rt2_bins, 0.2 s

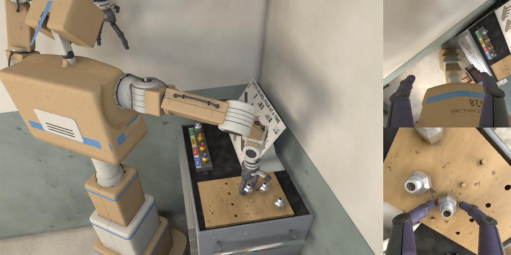R 161 -609 35, 0 0 -100, -93 38 0, 48, tips 0 -33 145, 0 32 146. L 295 60 535, 0 0 -100, 0 -100 0, 126, tips 0 75 146, 0 -74 147. Base. Camera -552 -729 941, 69 36 -63, 42 -91 -6

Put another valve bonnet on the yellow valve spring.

0 128 128 128 128 128 128 192 128 137 129 128 118 128 128 128 128 128 128 128 0 128 128 128 128 128 128 128 128 128
